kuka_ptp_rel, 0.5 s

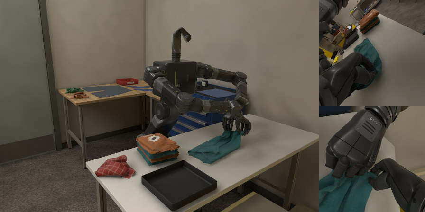R joints 69 0 -83 61 88 -51 -34, 471 166 878, 0 3 -100, 5 100 3, 0, tips 17 43 122, 22 58 125, 4 57 125, -13 53 122, -28 54 110. L joints 69 59 -92 109 104 -44 -51, 367 161 877, 0 -5 -100, -5 100 -5, 0, tips 16 -43 122, 20 -58 125, 4 -57 124, -13 -54 122, -28 -56 109. Torso joints 342. Base. Camera 1303 -1109 1482, -77 57 -29, 59 80 2

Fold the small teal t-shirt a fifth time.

R: PTP_REL {A1 3.07, A2 6.36, A3 2.10, A4 7.57, A5 3.18, A6 -2.58, A7 0.17}
R: SET_ring({ring_x 0.0, ring_y -0.9, ring_z 0.0})
L: PTP_REL {A1 6.04, A2 -3.81, A3 0.77, A4 3.53, A5 -4.12, A6 -3.98, A7 12.63}
L: SET_index({index_x -0.1, index_y 1.9, index_z -0.3})
L: SET_middle({middle_x 0.0, middle_y 1.5, middle_z -1.0})
L: SET_ring({ring_x 0.0, ring_y 1.7, ring_z 0.1})
L: SET_little({little_x -0.1, little_y 0.9, little_z 0.0})
